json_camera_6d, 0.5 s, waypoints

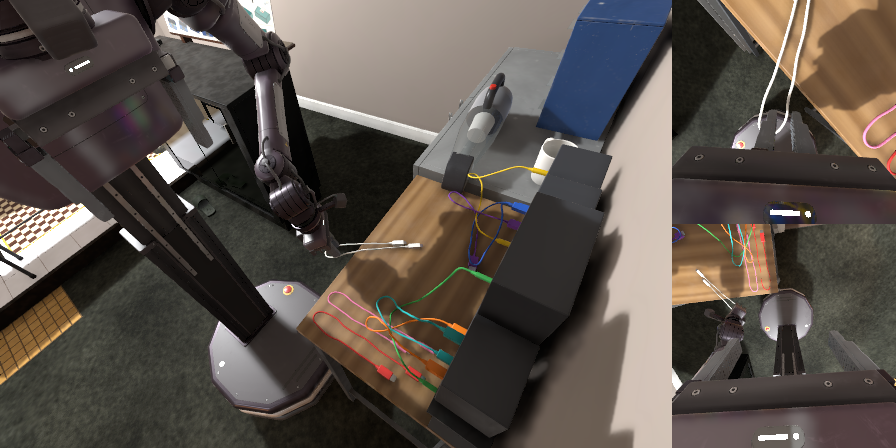R -184 -56 318, 15 62 77, -61 67 -42, 110. L -4 62 803, 44 54 72, 10 77 -63, 17. Base. Camera 676, -16 -62 -77
{"right": {"position": [-0.184, -0.056, 0.318], "rotation": [0.774, 0.410, -0.484, -0.615, 0.670, -0.416], "gripper": 0.110}, "left": {"position": [-0.004, 0.062, 0.803], "rotation": [0.893, -0.348, -0.284, 0.098, 0.768, -0.633], "gripper": 0.017}, "base": [0.000, 0.000, 0.000]}

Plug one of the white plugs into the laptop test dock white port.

{"right": {"position": [-0.183, -0.056, 0.318], "rotation": [0.773, 0.409, -0.484, -0.615, 0.671, -0.415], "gripper": 0.110}, "left": {"position": [0.020, 0.033, 0.769], "rotation": [0.899, -0.252, -0.358, -0.027, 0.783, -0.621], "gripper": 0.017}, "base": [0.000, 0.000, 0.000]}
